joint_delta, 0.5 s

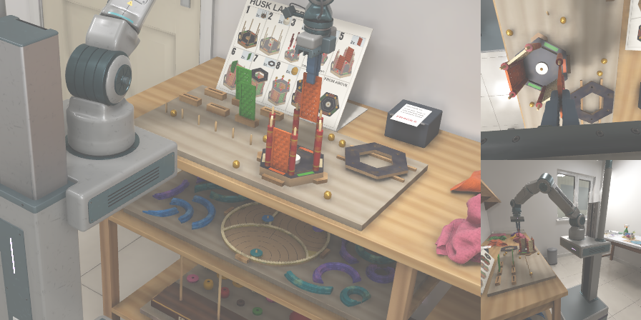R joints -12 46 -62 95 44 66 28, 529 -250 248, 0 0 -100, 100 0 0, 4. Torso joints 586. Base. Camera -1045 -1118 1027, 72 49 -50, 58 -81 5

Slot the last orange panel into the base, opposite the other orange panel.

R525559552533564424458496 B500500500
